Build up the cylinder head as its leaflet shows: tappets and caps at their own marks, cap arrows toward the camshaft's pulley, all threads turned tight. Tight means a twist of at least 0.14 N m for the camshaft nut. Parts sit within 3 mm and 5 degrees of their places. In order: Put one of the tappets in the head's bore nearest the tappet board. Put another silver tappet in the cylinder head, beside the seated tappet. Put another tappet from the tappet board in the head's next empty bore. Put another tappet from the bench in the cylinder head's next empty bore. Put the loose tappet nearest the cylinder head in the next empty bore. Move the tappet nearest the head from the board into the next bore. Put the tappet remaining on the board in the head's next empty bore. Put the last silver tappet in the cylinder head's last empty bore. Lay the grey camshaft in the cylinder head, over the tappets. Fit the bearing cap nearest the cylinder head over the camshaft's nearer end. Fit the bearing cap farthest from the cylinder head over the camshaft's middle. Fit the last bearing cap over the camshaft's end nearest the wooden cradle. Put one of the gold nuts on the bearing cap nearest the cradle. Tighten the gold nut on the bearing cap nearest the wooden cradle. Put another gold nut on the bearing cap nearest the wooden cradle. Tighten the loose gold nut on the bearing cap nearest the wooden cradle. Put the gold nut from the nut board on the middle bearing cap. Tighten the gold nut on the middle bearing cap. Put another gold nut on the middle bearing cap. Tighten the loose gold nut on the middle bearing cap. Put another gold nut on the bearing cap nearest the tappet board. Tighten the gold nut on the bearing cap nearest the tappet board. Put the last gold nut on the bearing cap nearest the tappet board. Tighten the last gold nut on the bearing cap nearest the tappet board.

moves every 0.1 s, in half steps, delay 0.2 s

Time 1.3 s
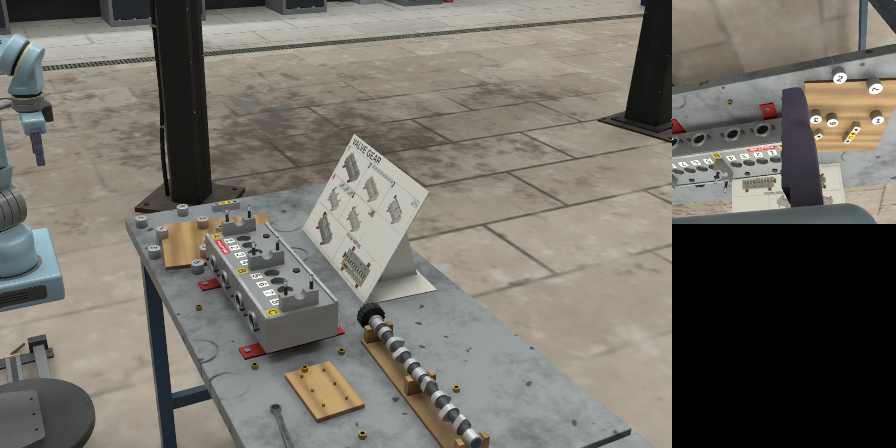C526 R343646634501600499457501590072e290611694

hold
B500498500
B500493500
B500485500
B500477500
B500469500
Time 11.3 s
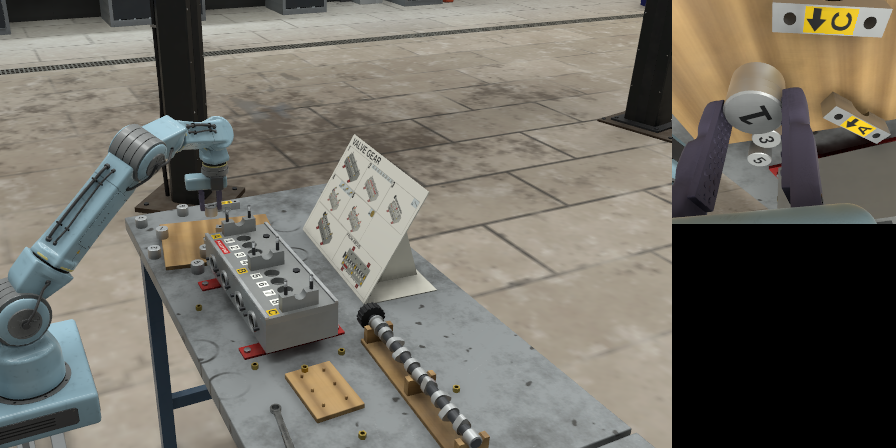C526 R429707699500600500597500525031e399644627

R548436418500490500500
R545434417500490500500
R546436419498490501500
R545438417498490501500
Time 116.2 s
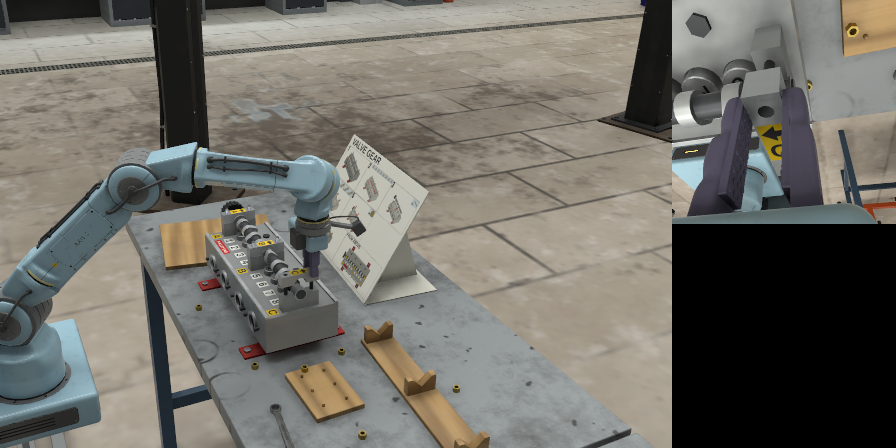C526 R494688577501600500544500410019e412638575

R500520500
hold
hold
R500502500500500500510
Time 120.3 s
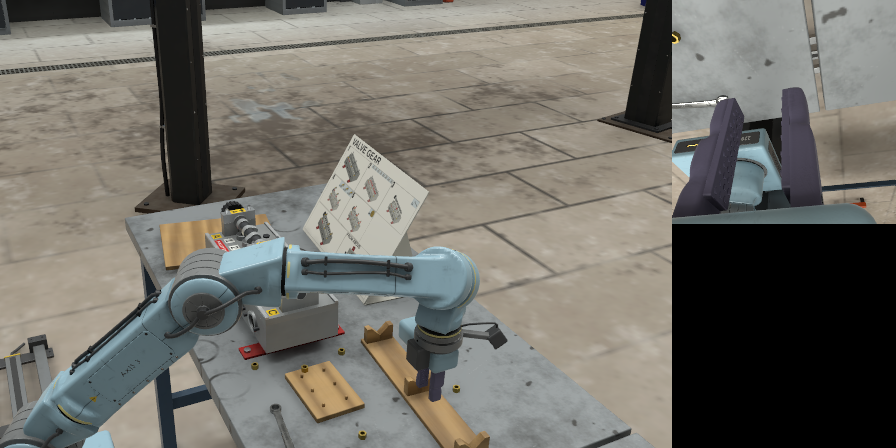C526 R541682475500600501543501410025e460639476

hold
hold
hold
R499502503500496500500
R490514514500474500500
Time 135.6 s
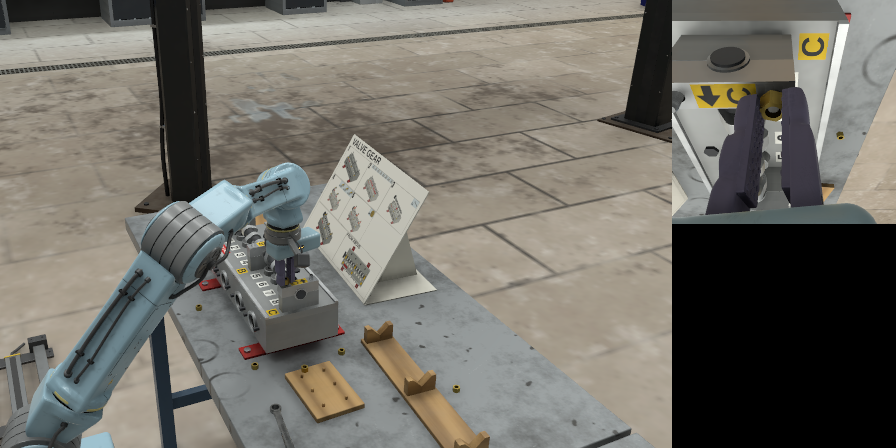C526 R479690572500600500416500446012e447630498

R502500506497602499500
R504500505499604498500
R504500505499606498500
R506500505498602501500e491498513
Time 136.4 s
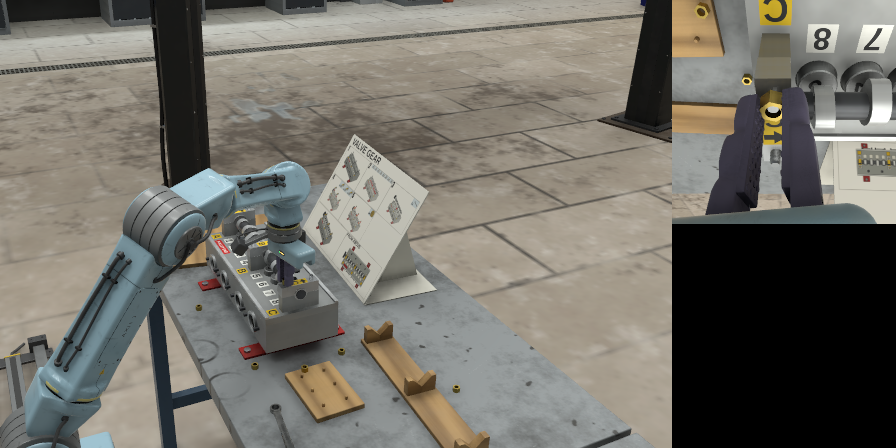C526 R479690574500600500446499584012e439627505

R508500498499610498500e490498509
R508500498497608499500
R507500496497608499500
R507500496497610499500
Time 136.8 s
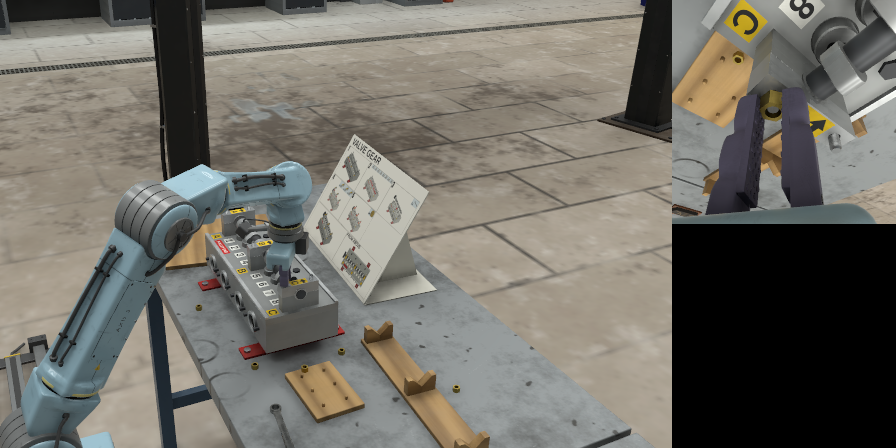C526 R481690575500600501526499597012e436626508

R505500494500608500500
R504500492500606500500
R504500492497606499500
R502500493497610499500
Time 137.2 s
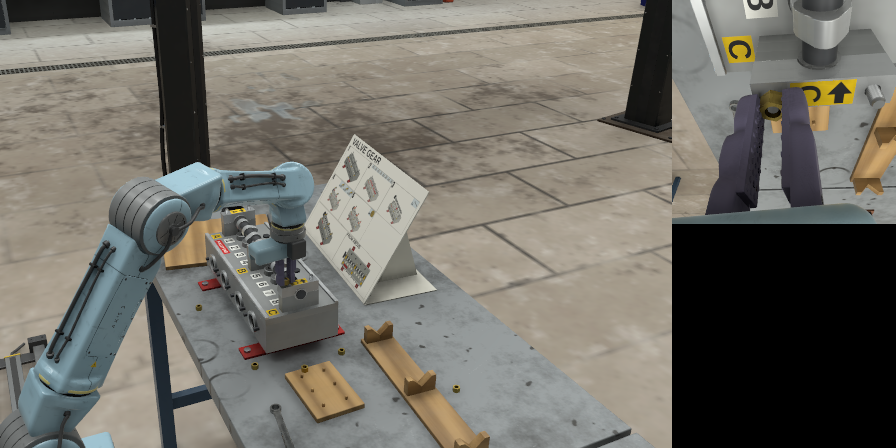C526 R482690574500600500588500547012e433626510

R500500494499608498500e489496504
R500500494499602498500
R500500494500582500500
R501500496500558500500
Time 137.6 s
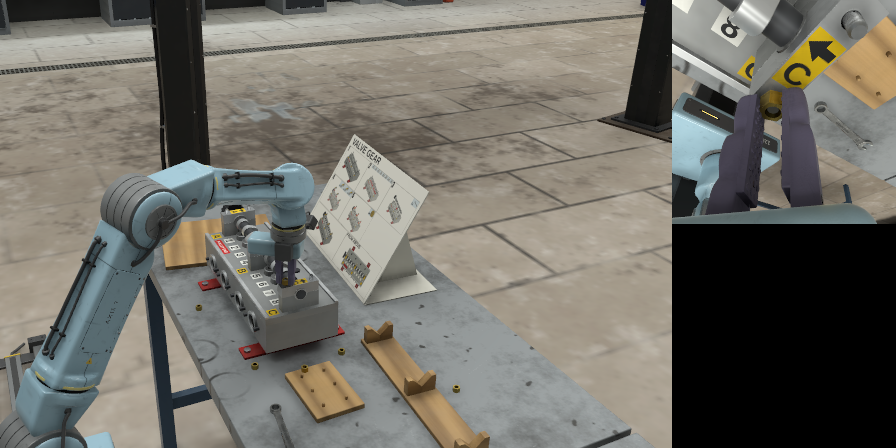C526 R482690573500600500595500469012e429625512

R501500497497532499500
R501500497
R501500497500500500500
hold
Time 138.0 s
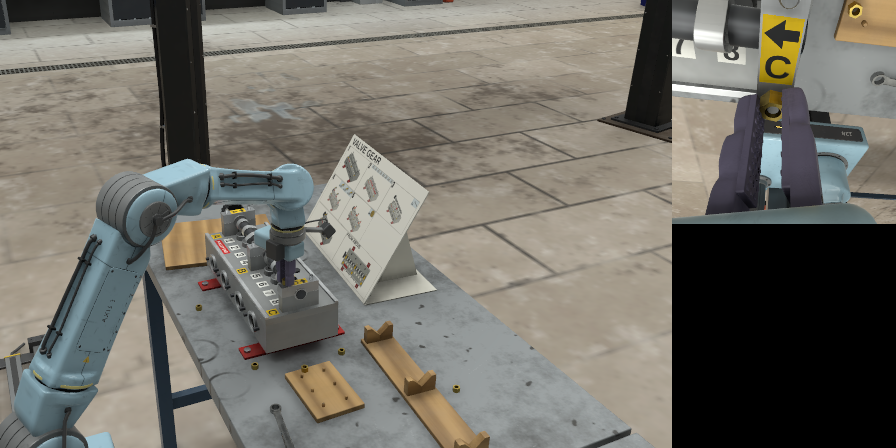C526 R481690572500600500571500430012e427624513

hold
R501500497500500500510
R501500497500500500508
R500500500500498500500
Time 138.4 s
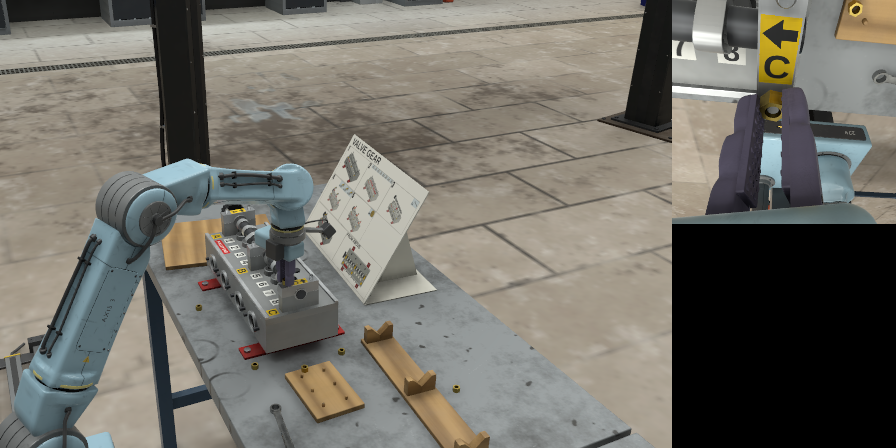C526 R481690572500600500571500429012e427624513

hold
hold
R504500499500486500500
R508500498500466500500
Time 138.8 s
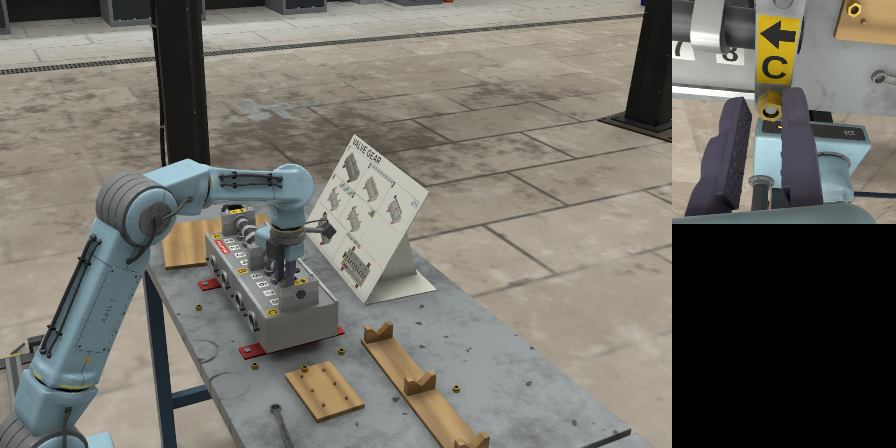C526 R482690572500600500571500429020e427624513

R506500500500438500500
R506500505500414500500
R502502508501400502500
R501502510501392502500
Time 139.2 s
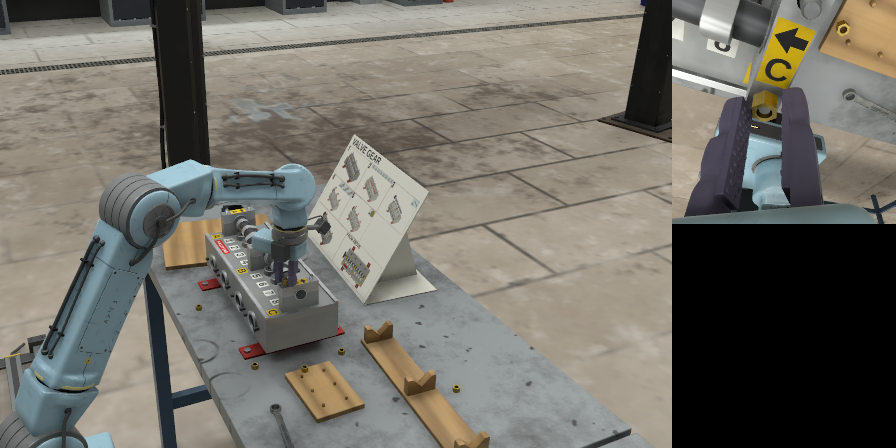C526 R483690572500600500590500457020e429625513

R499500509500392500500
R499500509500390500500
R496500508501392502500e521506487
R494500508501390502500
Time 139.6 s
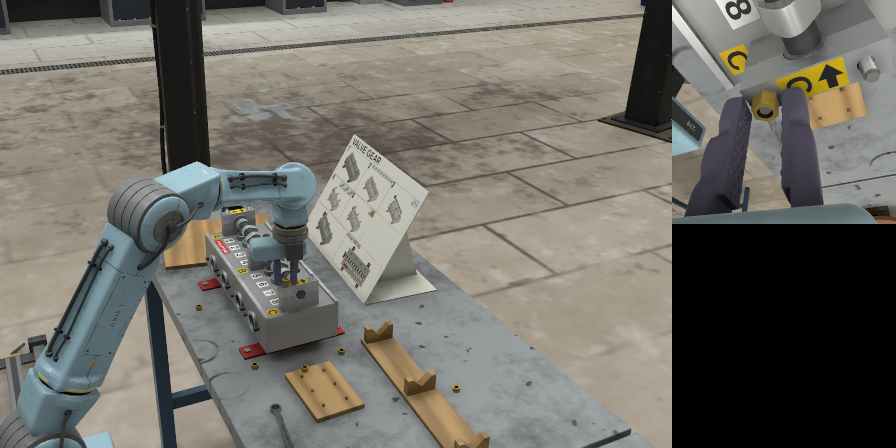C526 R483690574500600500594500535020e432626512

R494500506501392502500
R491500505500394500500
R492500500502394499500
R490500501503392501500
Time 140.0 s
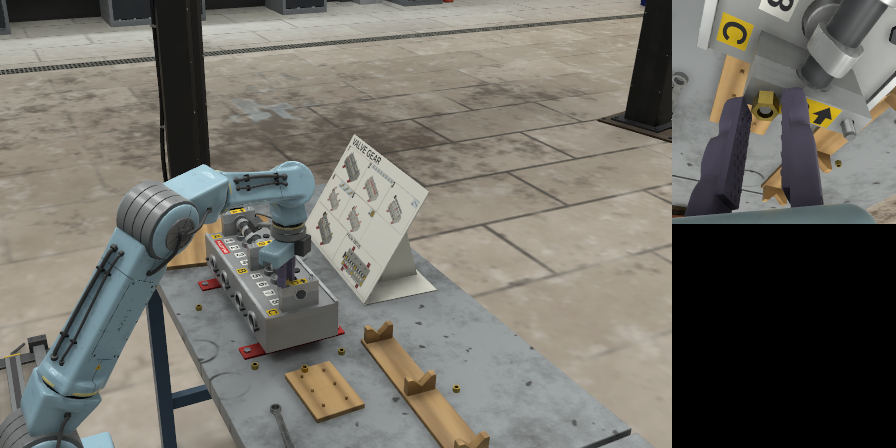C526 R481690575500600500537500593020e436627509

R491500499501390502500
R491500497500392500500e516504483
R490500495500394500500e517504480
R494500494500392500500
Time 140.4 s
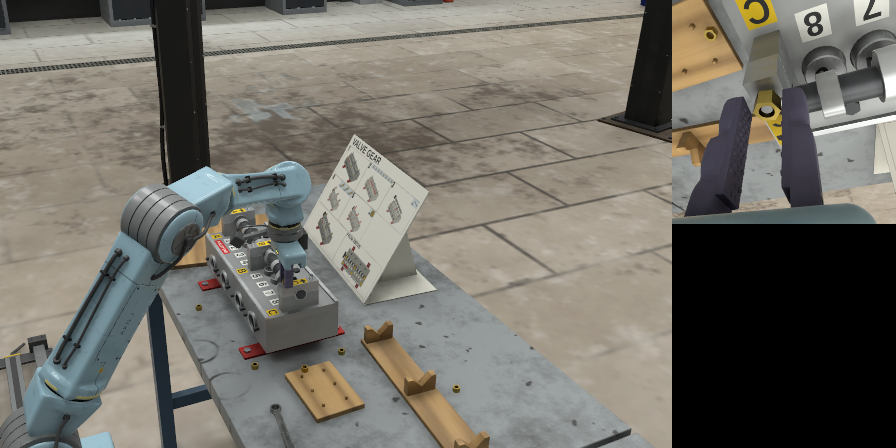C526 R479690575500600500457500590020e438627507

R496500493501392502500
R495500491501396502500
R500500492502398499500
R500500492502398499500
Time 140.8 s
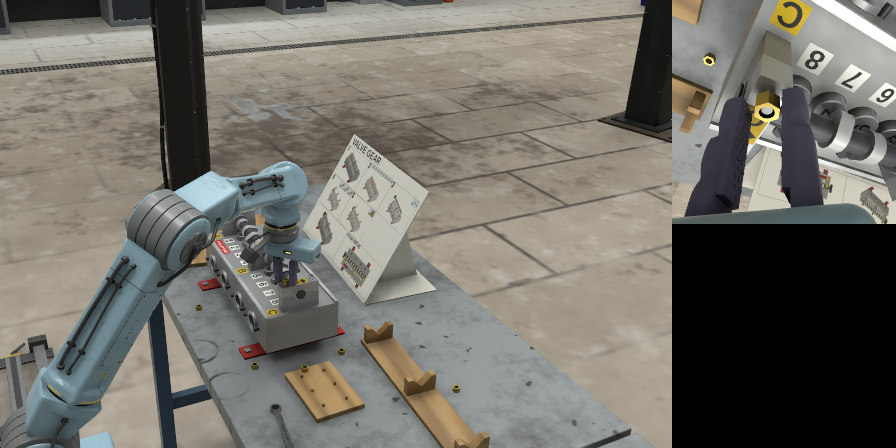C526 R478690574500600500405500531020e441628503

R501500491501398502500e521508481
R504500492501398502500e524510482
R506500492503396501500
R505500494502396499500
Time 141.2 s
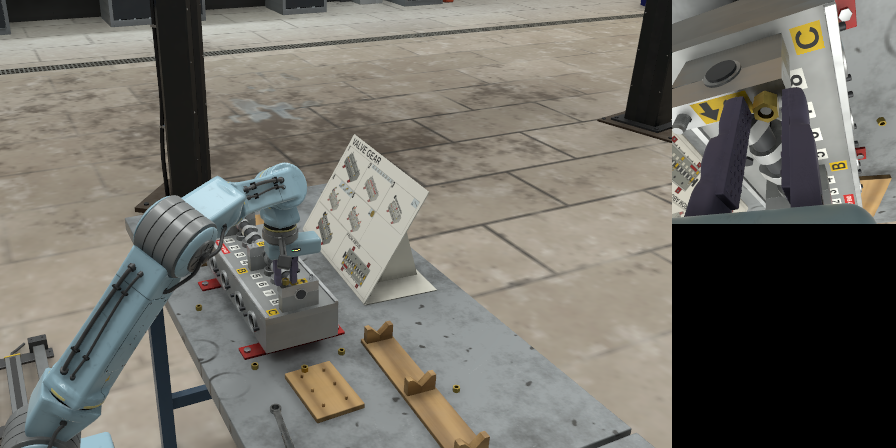C526 R478690572500600500410500456020e445629499

R507500496500406500500
R506500500500430500500
R503500503501458502500
R503500503500480500500
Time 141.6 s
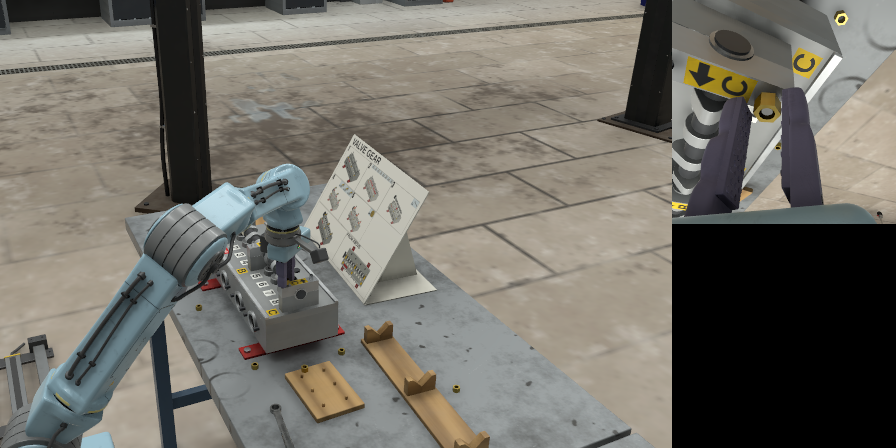C526 R480690571500600500462500408020e449631496

hold
hold
hold
R500500500500502500480
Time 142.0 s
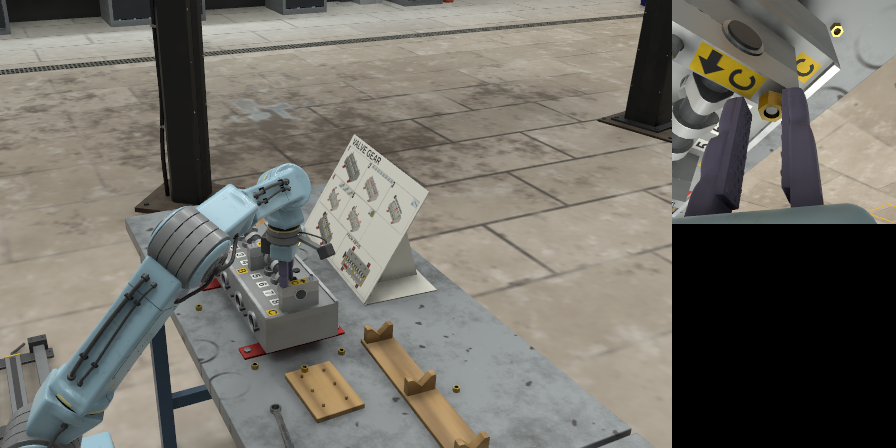C526 R480690571500600500475500403020e450632496

hold
hold
hold
hold
hold
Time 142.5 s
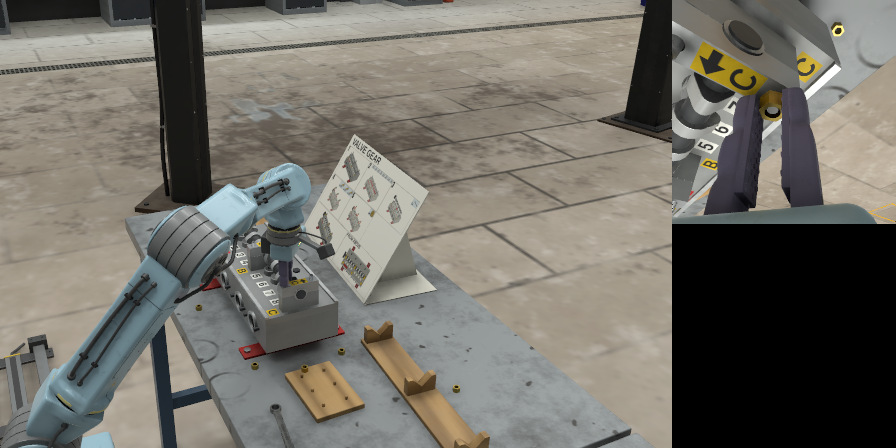C526 R480690571500600500474500403013e450632496

R497500499501506502500e506504498
R498500501500522500500e502502499
R496500501500546500500
R496500501498574501500
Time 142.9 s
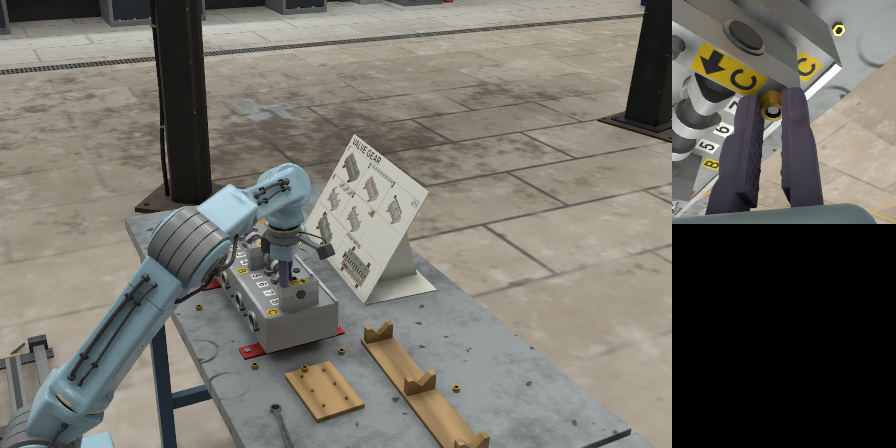C526 R480690571500600500473500404012e450632496

R495500504498594501500
R495500504500602500500
R497502505497602499500e483492512
R497502505497602499500
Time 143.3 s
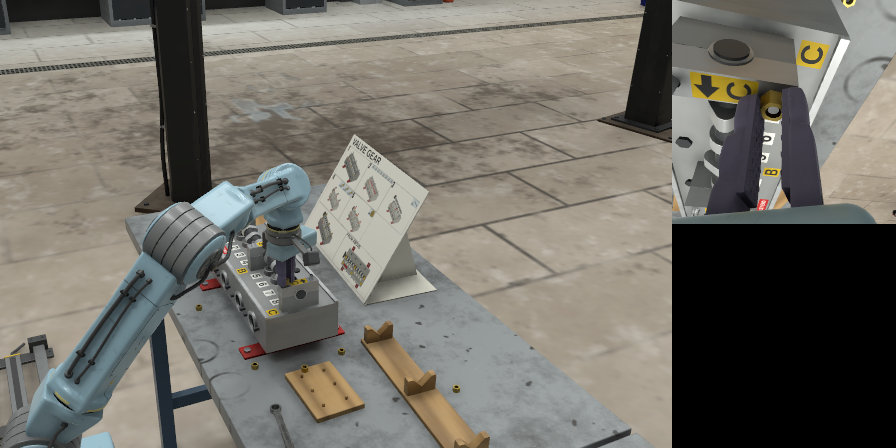C526 R479690572500600500429500430012e447630498

R500502506498602501500
R500502506498604501500
R502502506499602498500
R504502505499602498500e489498512
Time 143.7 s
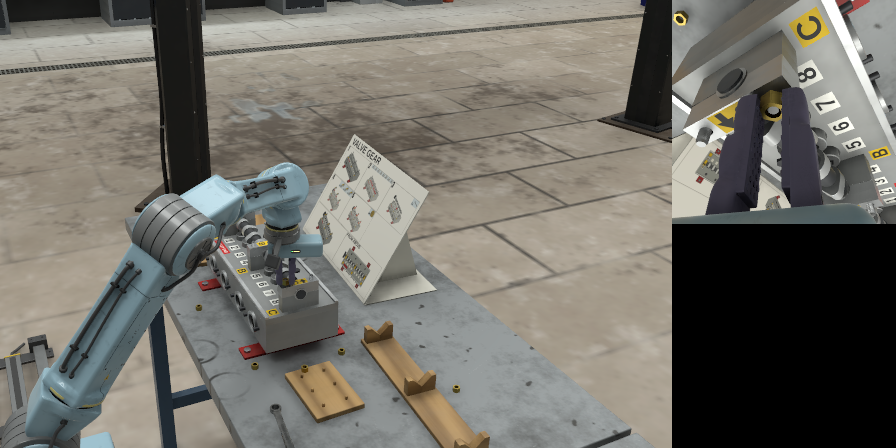C526 R479690573500600500400500500012e443629501

R504502505498602501500
R506502505498604501500
R507502502497608499500
R507502502497610499500
